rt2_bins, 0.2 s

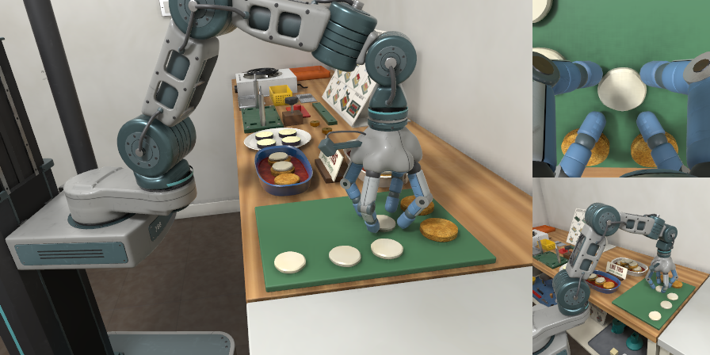R 628 -117 37, 0 0 -100, 56 83 0, 53, tips 0 -36 157, 36 0 157, 0 36 157, -36 0 157. Base. Camera 497 -712 390, -10 90 -42, 99 7 -8

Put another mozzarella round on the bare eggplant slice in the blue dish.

0 128 128 125 128 128 128 176 128 127 128 128 128 128 128 128 127 128 128 127 128 128 128
